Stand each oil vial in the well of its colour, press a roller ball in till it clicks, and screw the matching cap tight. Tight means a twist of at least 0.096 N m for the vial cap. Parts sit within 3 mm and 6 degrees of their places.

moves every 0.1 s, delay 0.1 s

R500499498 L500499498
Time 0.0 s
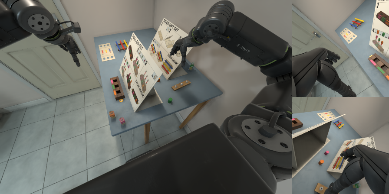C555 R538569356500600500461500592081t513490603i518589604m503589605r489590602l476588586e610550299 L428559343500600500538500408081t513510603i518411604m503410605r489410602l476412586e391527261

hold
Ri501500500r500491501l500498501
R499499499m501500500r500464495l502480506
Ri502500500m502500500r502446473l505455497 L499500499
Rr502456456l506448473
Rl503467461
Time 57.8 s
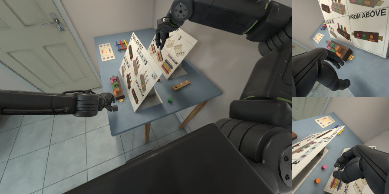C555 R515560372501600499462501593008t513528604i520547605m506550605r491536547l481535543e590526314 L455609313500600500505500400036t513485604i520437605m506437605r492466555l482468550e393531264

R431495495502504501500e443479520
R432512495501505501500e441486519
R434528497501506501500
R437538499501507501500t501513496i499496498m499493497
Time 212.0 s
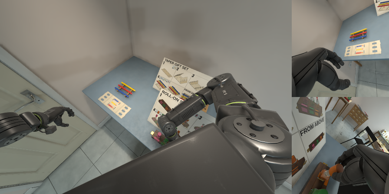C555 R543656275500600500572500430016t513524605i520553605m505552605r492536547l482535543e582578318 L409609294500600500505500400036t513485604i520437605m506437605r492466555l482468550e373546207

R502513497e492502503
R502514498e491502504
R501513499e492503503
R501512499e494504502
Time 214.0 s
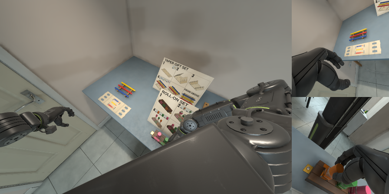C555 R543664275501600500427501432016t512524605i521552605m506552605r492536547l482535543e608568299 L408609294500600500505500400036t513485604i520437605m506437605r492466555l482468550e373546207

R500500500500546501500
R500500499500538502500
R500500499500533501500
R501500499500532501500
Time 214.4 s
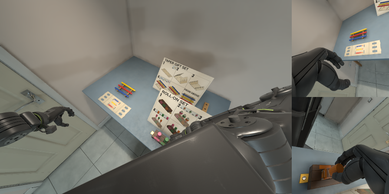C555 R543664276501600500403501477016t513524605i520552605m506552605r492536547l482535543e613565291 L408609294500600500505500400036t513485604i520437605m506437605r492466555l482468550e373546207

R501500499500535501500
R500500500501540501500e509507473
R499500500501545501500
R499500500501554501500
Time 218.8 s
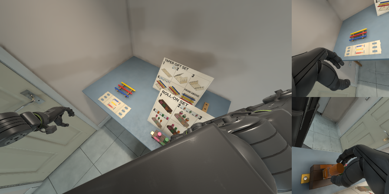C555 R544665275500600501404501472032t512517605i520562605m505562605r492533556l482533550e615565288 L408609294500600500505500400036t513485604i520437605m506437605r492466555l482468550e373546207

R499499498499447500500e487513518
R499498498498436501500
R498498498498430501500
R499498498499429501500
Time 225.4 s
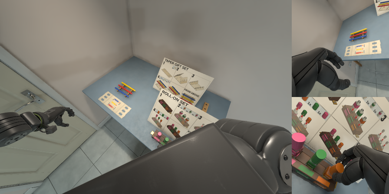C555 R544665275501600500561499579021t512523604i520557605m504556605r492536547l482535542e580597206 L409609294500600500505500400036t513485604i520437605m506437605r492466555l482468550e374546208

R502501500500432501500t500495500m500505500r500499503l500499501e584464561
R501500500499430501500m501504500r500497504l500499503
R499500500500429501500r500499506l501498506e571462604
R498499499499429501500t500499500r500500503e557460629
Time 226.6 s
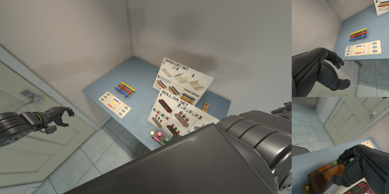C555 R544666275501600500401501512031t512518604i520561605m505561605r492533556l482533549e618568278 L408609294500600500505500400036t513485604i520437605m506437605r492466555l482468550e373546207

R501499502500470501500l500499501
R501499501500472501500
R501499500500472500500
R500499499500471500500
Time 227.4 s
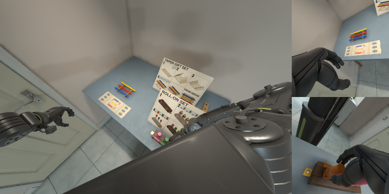C555 R544666275501600501422501437031t512518604i520561605m505561605r492533556l482533550e611567295 L408609294500600500505500400036t513485604i520437605m506437605r492466555l482468550e373546207

R499498499499429500500e465522535
R500499499499429500500
R501499500500429499500
R501500500500430499500
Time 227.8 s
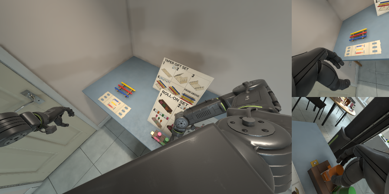C555 R544665274499600500489500401031t512518604i520561605m505561605r492533556l482533550e601573304 L409609294500600500505500400036t513485604i520437605m506437605r492466555l482468550e373546207

R500500501501446499500
R500500501501468499500
hold
hold
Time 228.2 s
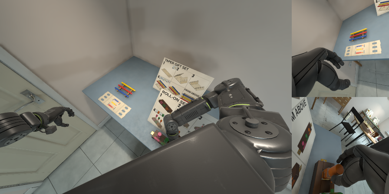C555 R544665274500600500544500410031t512518604i520561605m505561605r492533556l482533550e590580312 L409609294500600500505500400036t513485604i520437605m506437605r492466555l482468550e373546207

hold
hold
hold
hold
hold
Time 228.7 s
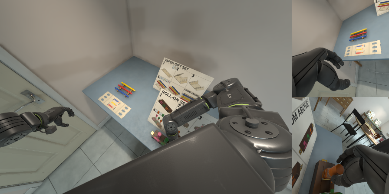C555 R544665275500600500545500411031t512518604i520561605m505561605r492533556l482533550e588580313 L409609294500600500505500400036t513485604i520437605m506437605r492466555l482468550e373546207

R501499499
hold
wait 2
R501500499t500504500i500496500m500496500
Rt500510500i500491500m500491500
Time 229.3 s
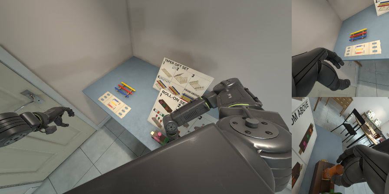C555 R544665275500600500545500411031t512518604i520561605m505561605r492533556l482533550e588580313 L409609294500600500505500400036t513485604i520437605m506437605r492466555l482468550e373546207

Rt500511500i500489500m500489500
Rt500502500i500499500m500499500
Rt501510497i499497498m500498498r500501498l501501499
R501500499500503500500t503520493i499493497m499494497r500500497l501500498
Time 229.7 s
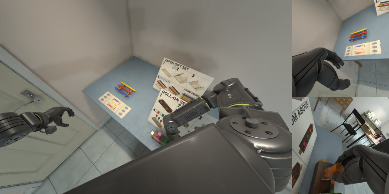C555 R544665275500600500545500411020t512522605i520555606m505555605r492533556l482533550e589580313 L409609294500600500505500400036t513485604i520437605m506437605r492466555l482468550e373546207

R501500499500522500500t503524491i499489497m499490496l501500498e514492493
R500500499500543500500t503521492i499488497r500500498l500500498
R500500500500561500500t503521492i498486496m500489496r500500498l500500498
R501500500500568500500t504521492i498485495r500500498
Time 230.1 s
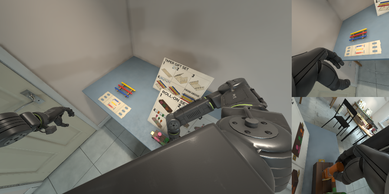C555 R544665274500600500519500402015t512527604i521556605m505554604r492534553l482533548e592578311 L409609294500600500505500400036t513485604i520437605m506437605r492466555l482468550e374546207

R501500500500571500500r500500498l501500498
R501500501501571500500t504522491r500500498
R501500501501568501500
R501500501501565501500i497487496r500500498l500500498
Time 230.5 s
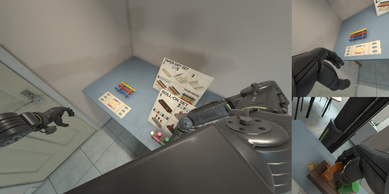C555 R544665275501600500444500417015t511526604i521554605m505553604r492533550l483533546e605571301 L409609294500600500505500400036t513485604i520437605m506437605r492466555l482468550e373546207

R501500500501556501500
R501500499500545501500
R501500498500536501500
R500500498500531501500t506522491i497486495r500501499l500501499
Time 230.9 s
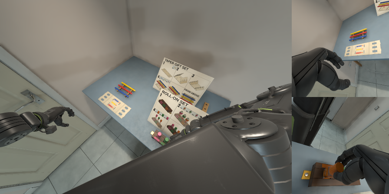C555 R544666275501600500407501464015t511526604i521554605m505553604r492533549l482533544e612566293 L409609294500600500505500400036t513485604i520437605m506437605r492466555l482468550e373546207

R501500498500529501500
R501500499500531500500e509504476
R501500499501534500500
R500500499501538500500m500491496r499501499l500501500e508506476
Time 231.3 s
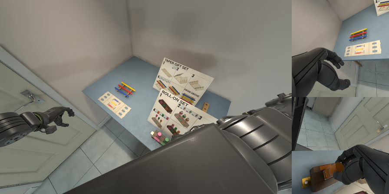C555 R544666275501600499400501497015t512526604i521554605m505553604r492534548l482534543e616566285 L409609294500600500505500400036t513485604i520437605m506437605r492466555l482468550e373546207

R500500499501543501500
R500500500501552501500
R500500500501561501500e502524464
R500500499501568500500
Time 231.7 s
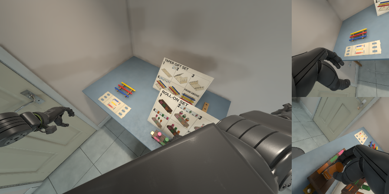C555 R544666275500600499411501545015t512526604i521555605m505553604r491535547l482535543e618569277 L409609294500600500505500400036t513485604i520437605m506437605r492466555l482468550e373546207

R501500499501571500500
R501500498501571499500
R501500498501571499500e479547421
R500500498501571499500e464548401
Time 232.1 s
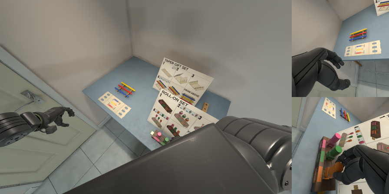C555 R544666276499600499468500595015t512526604i521555605m505552604r491535547l482535543e617580262 L408609294500600500505500400036t513485604i520437605m506437605r492466555l482468550e373546208

R500500498500572499500e442545380
R500500498500572499500t508523491r500501500e413540370
R502500498500566499500e397530384
R503500497500546498500t513523491
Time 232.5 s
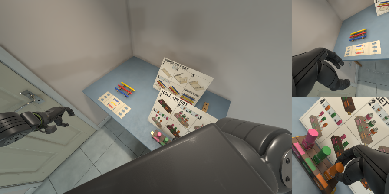C555 R543666276498600500545501589014t507526603i521553605m505554604r491535547l482535543e602595228 L408609294500600500505500400036t513485604i520437605m506437605r492466555l482468550e373546208

Re451507462
Rt514522491i496486495
hold
Rt515522491
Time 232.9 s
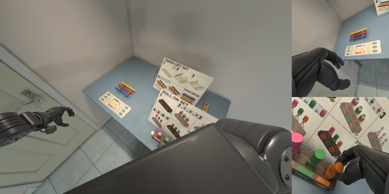C555 R545666275500600500569500572013t507527603i521554605m505552604r491536547l482535543e583599209 L409609294500600500505500400036t513485604i520437605m506437605r492466555l482468550e374546208

hold
Rt512516495i498489497m500494498
R500500500500501500500t503505499i499497499m500498499e494500496
Rt499500500i500500499m500501500e491500493
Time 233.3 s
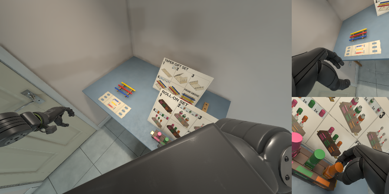C555 R545666275500600500569499572014t508527603i521555605m505552604r491536547l482535543e582599209 L409609294500600500505500400036t513485604i520437605m506437605r492466555l482468550e373546208

Rt499499500i500501500m500502500e489499491
R500500500500497500500t500498500i500502500m500502500
R500499500500483500500t501498500i500502500m500502500
R501500500500467500500t502492500i500506500m500507500r500500501l500500501e547483522
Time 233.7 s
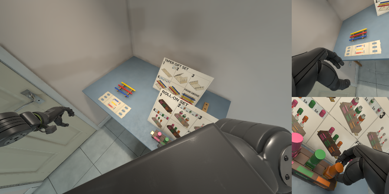C555 R545666275500600500568500573018t506525604i521557605m505555604r491536547l482535543e579598207 L409609294500600500505500400036t513485604i520437605m506437605r492466555l482468550e373546208

R502500500500455501500t504493500i499506500m500507500
R502500500499450501500t504494501i499503500m500506501r500498505l500498504
R502500500499449501500t504497501m500502501r500499503l500499503e562471550
R501500500500452500500r500498504l501498503
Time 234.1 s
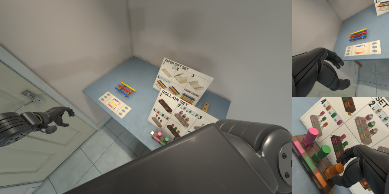C555 R544666275500600500527500596032t510517604i520562605m505562605r492534550l482534546e595592215 L409609294500600500505500400036t513485604i520437605m506437605r492466555l482468550e373546208

R500500499500466500500t502500500r500499503l501499503
R500500499500481501500
Rr500500502
Rl500500501
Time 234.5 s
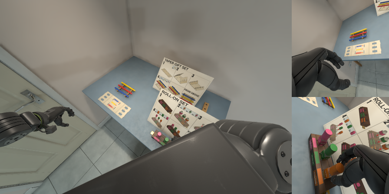C555 R544666275500600500491500600032t512517604i520561605m505562605r492533554l482532549e608585228 L408609294500600500505500400036t513485604i520437605m506437605r492466555l482468550e373546207

Rr500500501
Rm500499500
Rt500506500i500494500m500493500
Rt500511500i500489500m500488500
Rt500511500i500488500m500489500
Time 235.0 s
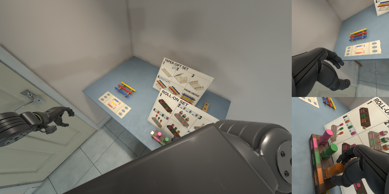C555 R544666275500600500490500599029t513518604i520560605m505560605r492533555l482532550e609585229 L408609294500600500505500400036t513485604i520437605m506437605r492466555l482468550e373546208

Rt500504500i500495500m500494500
R501500500500500499500t501506498i499498499m500497498
R501500500t502516494i499494497m499493496r500501498l500501499
Rt503525490i498490496m499489494r500500497l501500498
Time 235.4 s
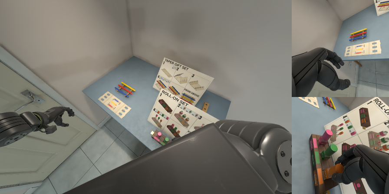C555 R544666275500600500490500599018t512522605i520554606m506553606r492533555l482532550e609585229 L409609294500600500505500400036t513485604i520437605m506437605r492466555l482468550e373546208

Rt503525490i498488496
R500499500500510500500i498487496m500487494r500500498l501500498
R500499500500526500500r500500498l501500498e476514471
R500499499500541500500r500500498
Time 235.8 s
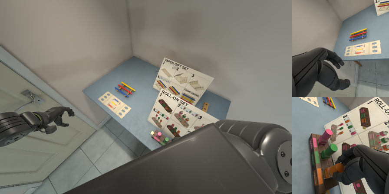C555 R544666275500600500492500600016t512525604i520554605m505553606r492533552l483533548e609585228 L408609294500600500505500400036t513485604i520437605m506437605r492466555l482468550e373546207

R500500499500548500500t504524491r500500498l500500498
R500500499500551500500e430526446
R500500499500551500500t509524491m498486494r500500498l500500498
R501500498500542500500
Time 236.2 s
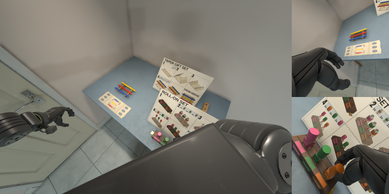C555 R544666276500600500539500592014t506525603i521552605m506553606r492533550l483533545e593593213 L409609294500600500505500400036t513485604i520437605m506437605r492466555l482468550e373546208

R501500498500526500500t514524491m498485493r500501498l500501499
hold
hold
Rt516524491r500501499l500501499
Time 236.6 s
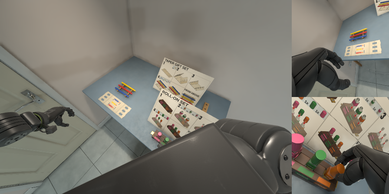C555 R545666275500600500569500572014t505526603i521550605m505554606r492534548l482533544e578598205 L409609294500600500505500400036t513485604i520437605m506437605r492466555l482468550e374546208

hold
Rt512517494i497493497m500489495
Rt503505499i499497499m500497499l500500501
R502500499500501500500t499499500i499500500m500501500r500499501
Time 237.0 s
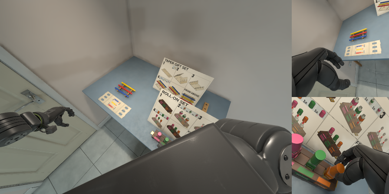C555 R544666275500600500570500572014t506526603i522552605m504554606r492535547l482534543e577598205 L409609294500600500505500400036t513485604i520437605m506437605r492466555l482468550e373546208

Rt500498500i500501500m500501500l500499501
R502500499500497500500t501498500i500502500m500502500
R502500500500482500500t501498500i500502500m500502500
R501500501500466500500t502494500i500506500m500506500r500500501l501500501
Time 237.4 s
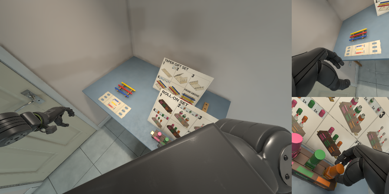C555 R545666275500600500569500572019t505523603i522554605m504556606r492534548l482534544e577598205 L409609294500600500505500400036t513485604i520437605m506437605r492466555l482468550e373546208

R501500501500454500500t505493501i499508500r500499502l501499502
R501500500499450500500t506495501m501504499r500501504l500499504
R501500500500448500500i498503500r500500503e564473547
R501500499499452501500t503500500r500499503l500500503
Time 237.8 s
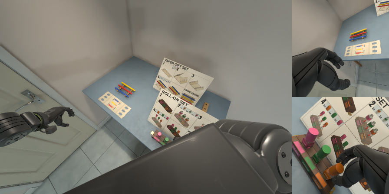C555 R544666276501600500527500596032t510517604i521561605m505561605r492534551l482532547e592592212 L409609294500600500505500400036t513485604i520437605m506437605r492466555l482468550e373546208

R500499499500466501500r500499503l500500502
R500499499499481501500
hold
R500500499500498500500r499501501
